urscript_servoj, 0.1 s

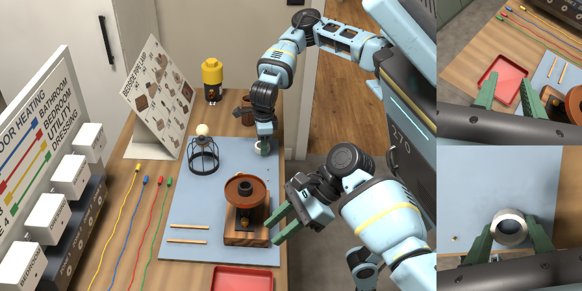R joints 113 66 -112 118 82 -73 -120, 401 -332 33, -1 0 -100, -11 -99 0, 50. L joints 108 44 -79 129 -130 96 84, 506 177 239, 70 7 -71, 9 -100 -1, 35. Torso joints 462. Base. Camera 680 700 927, -10 -76 -64, -99 16 -4
servoj([1.9669, 1.1604, -1.9607, 2.0672, 1.4273, -1.2698, -2.1026]) # right
rq_move(138) # right
servoj([1.8898, 0.7716, -1.3863, 2.2461, -2.2646, 1.6753, 1.4676]) # left
rq_move(174) # left
set_torso([0.462])
set_base([0.000, 0.000, 0.0000])

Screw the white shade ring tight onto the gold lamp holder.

servoj([2.0224, 1.1187, -1.9352, 2.0779, 1.4856, -1.3227, -2.1295]) # right
rq_move(163) # right
servoj([1.8893, 0.7731, -1.3862, 2.2456, -2.2647, 1.6736, 1.4664]) # left
